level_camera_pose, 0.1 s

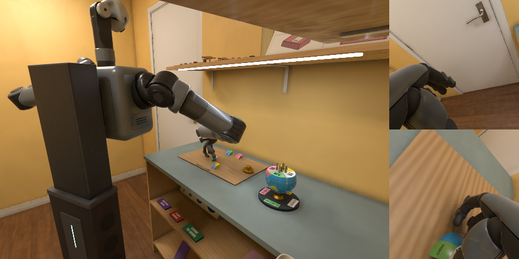R 102 473 1119, 29 95 -9, -38 21 90, 32, tips 17 12 124, 27 77 109, 6 44 75, -14 68 121. L -568 97 1254, 1 100 -1, -41 0 -91, 96, tips 17 13 122, 29 -106 123, 6 -107 125, -18 -107 121. Base. Camera 495, 0 25 97, 100 1 0
R525618530529595491462521590032t500500500i500500500m500500500r500500500 L358524563501600499459500409096t500500500i500500500m500500500r500500500 B500500500

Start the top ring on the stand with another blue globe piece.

R524618532527595486478521595032t500500499
